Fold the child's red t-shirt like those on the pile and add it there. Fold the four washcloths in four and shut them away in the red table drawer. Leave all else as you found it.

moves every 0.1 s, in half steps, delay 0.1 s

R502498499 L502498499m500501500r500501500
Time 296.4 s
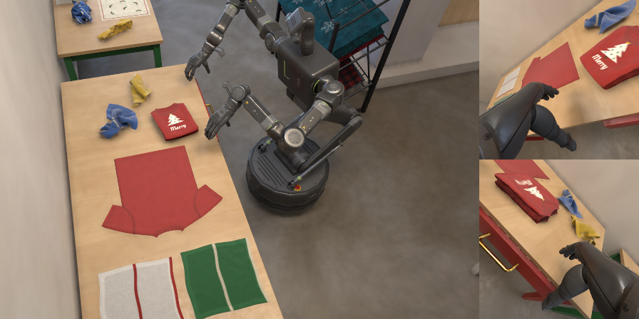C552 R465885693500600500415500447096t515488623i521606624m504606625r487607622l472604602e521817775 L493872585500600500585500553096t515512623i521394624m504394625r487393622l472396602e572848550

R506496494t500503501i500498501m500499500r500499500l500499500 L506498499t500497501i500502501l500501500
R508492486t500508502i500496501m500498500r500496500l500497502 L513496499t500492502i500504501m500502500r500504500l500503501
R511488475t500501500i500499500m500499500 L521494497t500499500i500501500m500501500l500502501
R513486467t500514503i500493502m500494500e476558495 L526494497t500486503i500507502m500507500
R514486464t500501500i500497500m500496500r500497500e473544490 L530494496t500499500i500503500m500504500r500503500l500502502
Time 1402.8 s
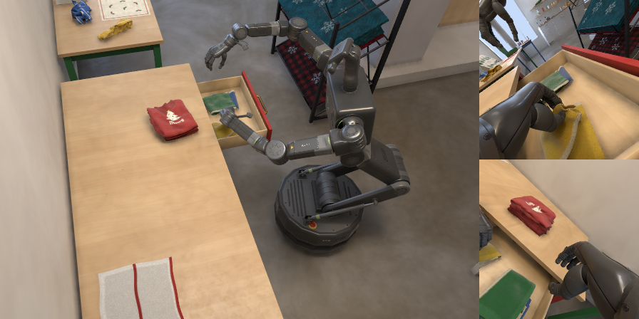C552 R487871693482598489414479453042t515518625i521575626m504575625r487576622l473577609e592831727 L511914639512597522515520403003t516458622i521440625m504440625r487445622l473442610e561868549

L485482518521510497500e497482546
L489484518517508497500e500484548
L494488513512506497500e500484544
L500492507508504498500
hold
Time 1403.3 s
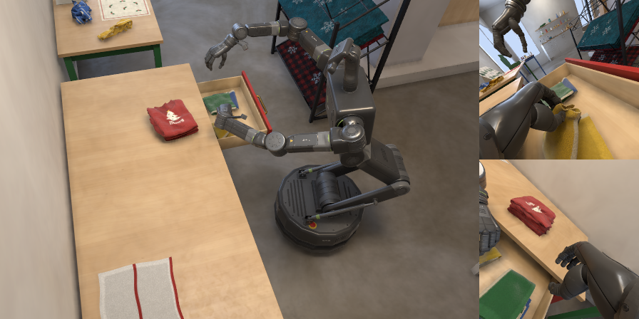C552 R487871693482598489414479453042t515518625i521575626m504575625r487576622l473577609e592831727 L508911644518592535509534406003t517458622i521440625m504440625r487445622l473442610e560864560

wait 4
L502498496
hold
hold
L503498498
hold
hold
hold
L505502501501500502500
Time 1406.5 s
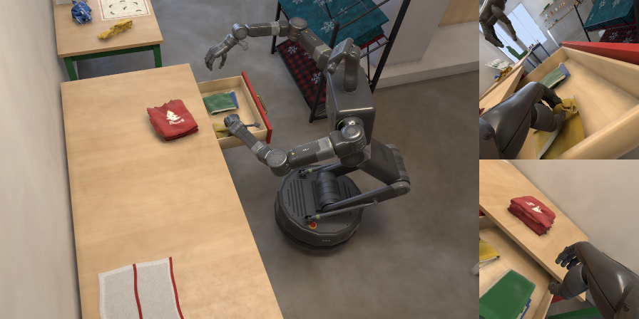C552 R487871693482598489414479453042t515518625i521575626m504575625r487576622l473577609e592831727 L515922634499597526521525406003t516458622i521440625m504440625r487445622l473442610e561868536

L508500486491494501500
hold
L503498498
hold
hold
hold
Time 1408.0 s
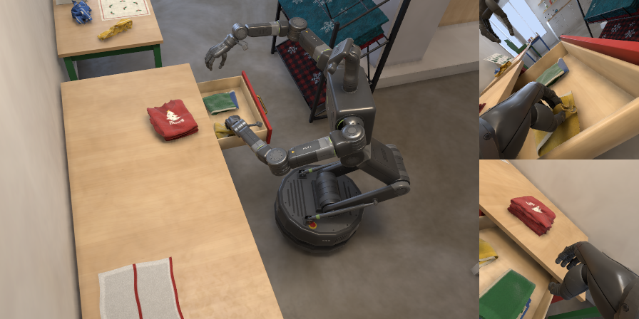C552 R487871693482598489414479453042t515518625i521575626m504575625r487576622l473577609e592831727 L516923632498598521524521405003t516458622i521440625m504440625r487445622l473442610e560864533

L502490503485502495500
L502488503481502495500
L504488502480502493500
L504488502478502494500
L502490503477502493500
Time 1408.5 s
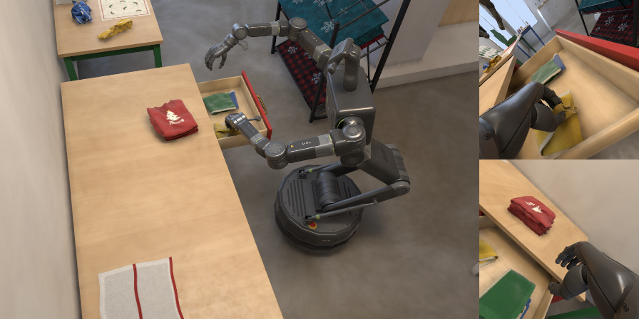C552 R487871693482598489414479453042t515518625i521575626m504575625r487576622l473577609e592831727 L517921632503600507523506403003t516458622i521440625m504440625r487445622l473442610e558859538

L500490504478502494500
L503490505479502492500
L505490504480502493500
L504490502483502494500
L503492501486502496500
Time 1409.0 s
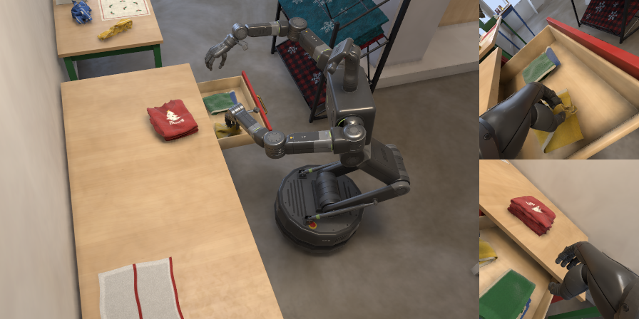C552 R487871693482598489414479453042t515518625i521575626m504575625r487576622l473577609e592831727 L517919633509599489521487403003t516458622i521441625m505440624r487445622l473442610e556853548

hold
Li500508498
hold
hold
Lm500503499l500501500
hold
Li499508497
Lm500503499
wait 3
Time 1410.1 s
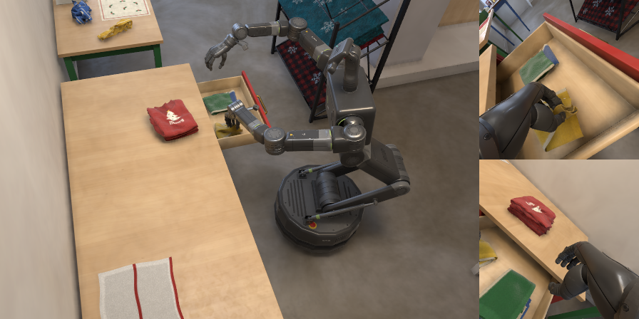C552 R487871693482598489414479453042t515518625i521575626m504575625r487576622l473577609e592831727 L518919633510598485521483404003t516459623i521441625m504441624r487445622l473443610e556852552

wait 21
L496492498503500498500
L492488498506500494500
L486484496509498492500
L483480498510500489500
L479476496512500488500
L480474498512500488500
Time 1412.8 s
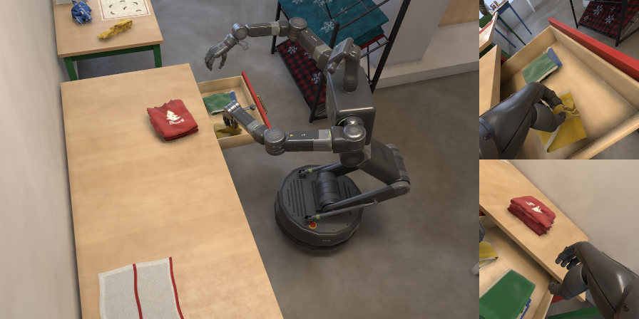C552 R487871693482598489414479453042t515518625i521575626m504575625r487576622l473577609e592831727 L515917633515598490520487403003t516459623i521441625m504440624r487445622l473443610e556853553

L480476498513500490500
L480476498515500489500
L479476496514500487500
L480476498512498488500
L485480497511500491500
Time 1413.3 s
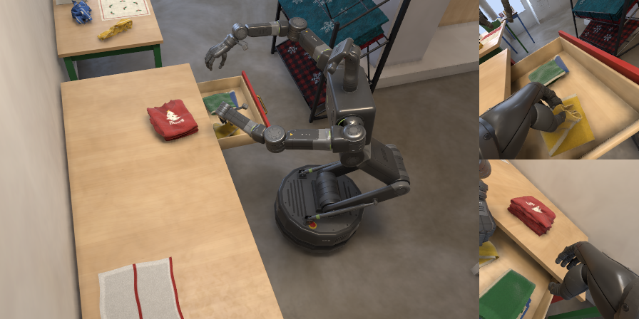C552 R487871693482598489414479453042t515518625i521575626m504575625r487576622l473577609e592831727 L510911633525597501519496402003t516459623i521441625m504440624r487445622l473443610e557854558

L489484497508500493500
hold
hold
hold
hold
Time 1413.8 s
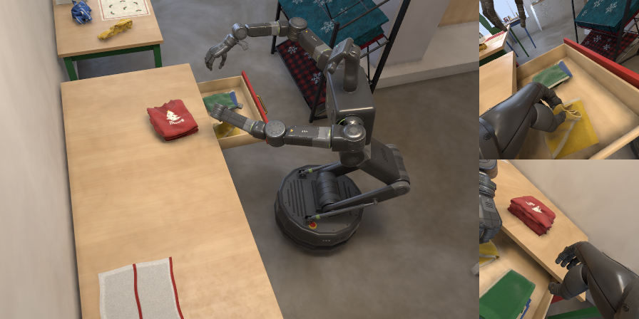C552 R487871693482598489414479453042t515518625i521575626m504575625r487576622l473577609e592831727 L507908633530595506519500402003t516459623i521441625m504440624r487445622l473443610e558853564

hold
L505496497
hold
hold
L505498497
hold
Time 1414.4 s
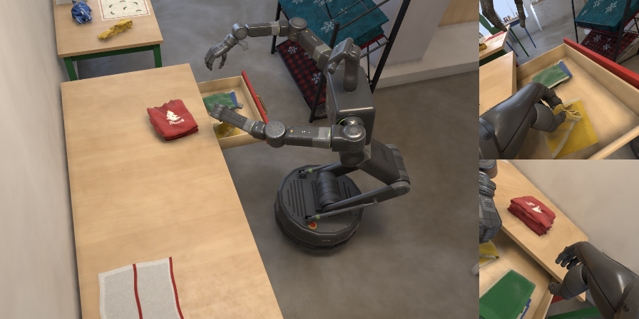C552 R487871693482598489414479453042t515518625i521575626m504575625r487576622l473577609e592831727 L507908633530595506519500402003t516459623i521441625m504440624r487445622l473443610e558853563

hold
hold
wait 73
L506500499503500505500
L511504498505500509500
L516512500510498513500
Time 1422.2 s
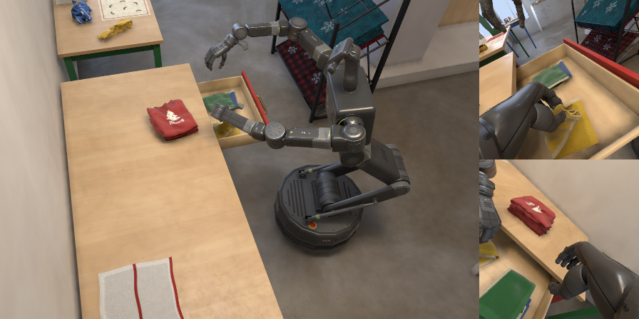C552 R487871693482598489414479453042t515518625i521575626m504575625r487576622l473577609e592831727 L508909633528596507519501402003t516459622i521441625m504440624r487445622l473443610e557854559

L522514501512498516500
L524516502511498519500
L524514502511498519500
L520512502512500516500
L514510501509500511500
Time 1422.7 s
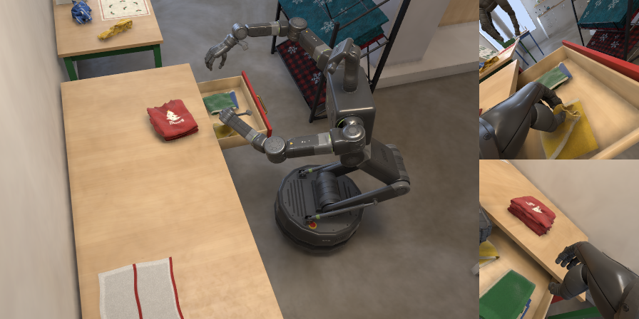C552 R487871693482598489414479453042t515518625i521575626m504575625r487576622l473577609e592831727 L512913634514598515520512403003t516458622i521441625m504440625r487445622l473443610e558859547

hold
L504500500
L504498500501500502500
hold
R502496496
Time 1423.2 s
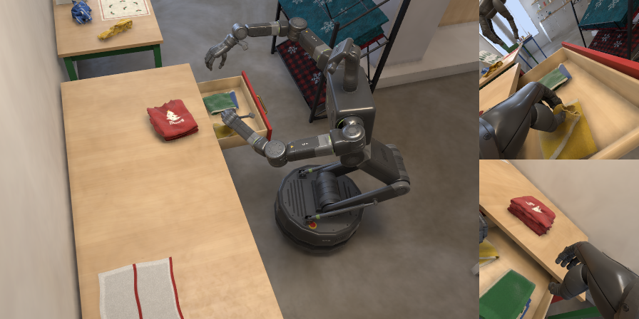C552 R487871693482598489414479453042t515518625i521575626m504575625r487576622l473577609e592831727 L513914635510598518519516403003t516458622i521441625m504440625r487445622l473443610e559862543

hold
hold
L501496497
L499496498
hold
hold
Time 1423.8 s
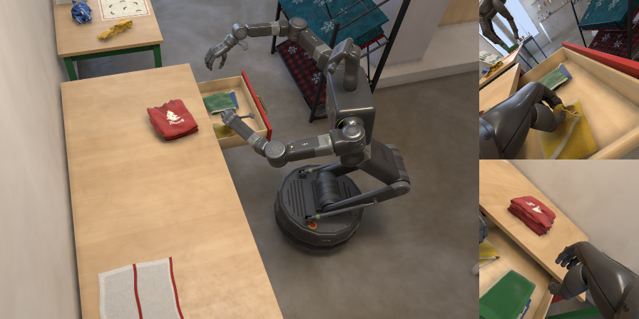C552 R487871693482598489414479453042t515518625i521575626m504575625r487576622l473577609e592831727 L512914635510598518519516403003t516458622i521441625m504440625r487445622l473443610e559862543

hold
Lt500491497i500508498m500503499
Lt500497499i500505499m500502500r500498500l500498500
Lt499509501i500497500m500497500r500492500l500492500
L504498500t499512502i500495500m500495500r500491500l500491500
Lt499512501i500494500
Lt499507501i500497500
Lt500502500l500499500
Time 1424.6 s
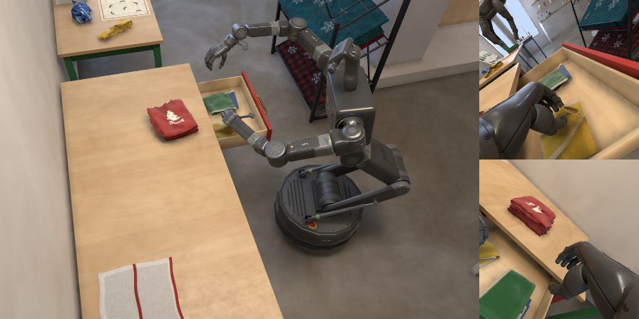C552 R487871693482598489414479453042t515518625i521575626m504575625r487576622l473577609e592831727 L513914635510598518519516403020t515470624i521436625m504436625r487436622l473434610e559862543

hold
Lt500504500i500495500m500495500r500495500l500494500
hold
hold
hold
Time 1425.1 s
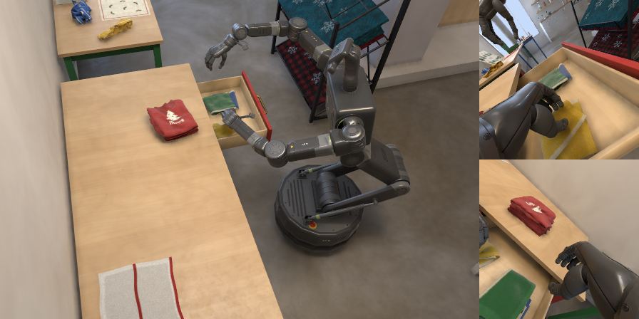C552 R487871693482598489414479453042t515518625i521575626m504575625r487576622l473577609e592831727 L513914635510598518519516403027t515474624i521432625m504432625r487432622l473429610e559862543

L503496498t500505500i500495500m500495500r500495500l500495500
Lt500505500r500495500
hold
hold
Lt500505500i500495500m500495500r500495500l500495500
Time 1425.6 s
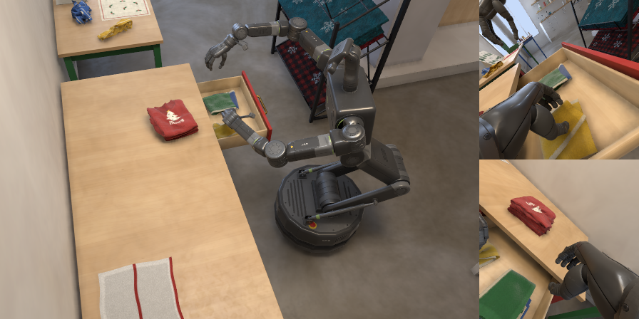C552 R487871693482598489414479453042t515518625i521575626m504575625r487576622l473577609e592831727 L513914635510598518519516403039t515480624i521426625m504426625r487426622l473424610e559862543

L504496500t500506500i500495500r500494500l500495500
hold
hold
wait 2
L502494499
L502490499e497490502
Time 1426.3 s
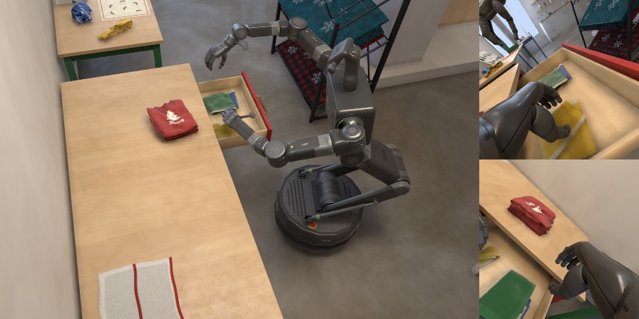C552 R487871693482598489414479453042t515518625i521575626m504575625r487576622l473577609e592831727 L513914635510598518519516403049t514486624i521421625m504421625r487420622l473419610e558862542

L503484498
L503478498
L503470498
L503464498
L504470500
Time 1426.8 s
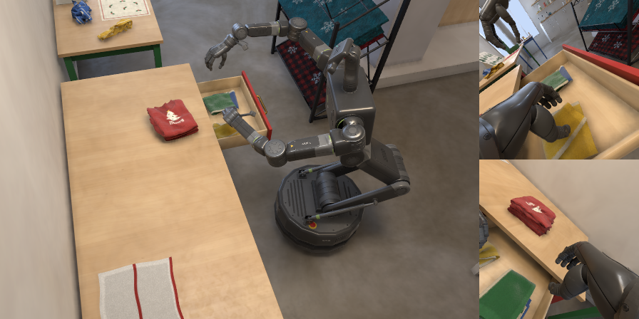C552 R487871693482598489414479453042t515518625i521575626m504575625r487576622l473577609e592831727 L513910635510598518519516403050t514486624i521421625m504421625r487420622l473419610e558859541

hold
hold
hold
L503502498498494501500t501498500r501502500l500501500
L505508497495488503500t501496500i500502500m500502500r501503500
